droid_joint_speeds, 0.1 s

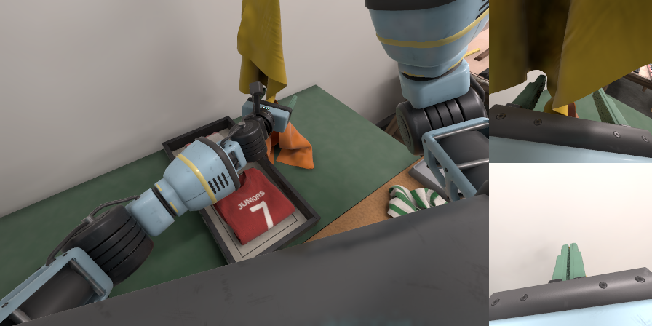R joints 85 28 -23 113 35 -79 27, 588 -191 1387, 94 31 -11, 31 -95 -1, 2. L joints 69 -13 -68 60 -23 -27 67, 611 -244 1024, 78 -62 -11, -63 -78 0, 79. Torso joints 483. Base. Head -15 52. Camera 130 -19 1398, 59 -16 -79, -26 -97 0

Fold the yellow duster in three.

[0.02, 0.00, 0.01, 0.00, 0.01, -0.01, 0.00, 1.00, 0.17, -0.03, -0.25, -0.16, -0.30, 0.02, 0.56, 0.23, -0.004, 0.000, 0.000, 0.00, 0.00, 0.00]
